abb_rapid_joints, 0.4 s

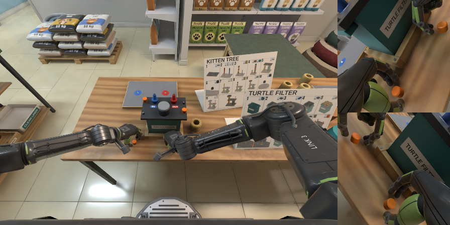R joints 68 21 -118 105 16 -60 95, 396 -7 20, 0 0 -100, 92 38 0, 35, tips 15 22 124, 24 71 126, 6 72 125, -10 40 66, -22 39 59. L joints 48 53 -87 104 33 -34 38, 429 174 20, -1 -1 -100, -82 58 0, 35, tips 15 -22 124, 24 -72 125, 6 -71 126, -10 -40 66, -22 -39 59. Torso joints 470. Base. Head 0 52. Camera 98 1 682, 61 0 -79, 0 -100 0
T_ROB_R: MoveAbsJ [68.3,21.3,-118.3,105.1,15.6,-59.8,95.2], vmax, fine, tool0;
T_ROB_R: g_MoveTo 35.2;
T_ROB_R: Set_thumb [14.8,21.8,124.0];
T_ROB_R: Set_index [24.1,71.4,125.8];
T_ROB_R: Set_middle [6.3,72.4,125.3];
T_ROB_R: Set_ring [-9.7,39.9,65.9];
T_ROB_R: Set_little [-21.5,38.8,59.3];
T_ROB_L: MoveAbsJ [47.9,53.3,-87.4,103.9,33.3,-33.6,37.7], vmax, fine, tool0;
T_ROB_L: g_MoveTo 35.0;
T_ROB_L: Set_thumb [15.5,-21.6,124.1];
T_ROB_L: Set_index [24.0,-71.8,125.1];
T_ROB_L: Set_middle [5.9,-71.4,125.5];
T_ROB_L: Set_ring [-10.3,-39.9,65.8];
T_ROB_L: Set_little [-21.6,-39.4,59.4];
Set_torso [470.1];
Set_base [0.0,0.0,0.0];
Set_head [0.0,52.1];

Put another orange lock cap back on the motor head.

T_ROB_R: MoveAbsJ [68.1,21.2,-118.3,104.8,15.3,-59.7,95.2], vmax, fine, tool0;
T_ROB_R: g_MoveTo 26.1;
T_ROB_R: Set_thumb [14.8,25.8,124.0];
T_ROB_R: Set_index [24.2,64.4,124.8];
T_ROB_R: Set_middle [6.3,67.1,125.3];
T_ROB_R: Set_ring [-9.8,39.9,65.6];
T_ROB_R: Set_little [-21.3,38.8,59.3];
T_ROB_L: MoveAbsJ [47.7,53.2,-87.4,103.6,33.0,-33.4,37.7], vmax, fine, tool0;
T_ROB_L: g_MoveTo 27.4;
T_ROB_L: Set_thumb [15.5,-25.6,124.1];
T_ROB_L: Set_index [24.0,-67.8,125.1];
T_ROB_L: Set_middle [5.9,-66.4,125.5];
T_ROB_L: Set_ring [-10.3,-39.9,65.7];
T_ROB_L: Set_little [-20.9,-39.5,58.9];
